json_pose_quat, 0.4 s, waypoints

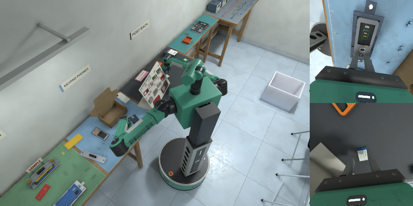R 751 -125 47, 0 0 -100, 30 -95 0, 45. L 239 495 35, 7 -12 -99, 86 50 0, 19. Base. Camera -702 619 1622, 57 -23 -79, -40 -92 -2
{"right": {"position": [0.751, -0.125, 0.047], "rotation": [0.001, -0.989, -0.151, 0.001], "gripper": 0.045}, "left": {"position": [0.239, 0.495, 0.035], "rotation": [0.060, 0.497, 0.865, -0.032], "gripper": 0.019}, "base": [0.000, 0.000, 0.000]}

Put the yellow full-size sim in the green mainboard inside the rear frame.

{"left": {"position": [0.242, 0.493, 0.051], "rotation": [0.060, 0.508, 0.858, -0.034], "gripper": 0.008}}
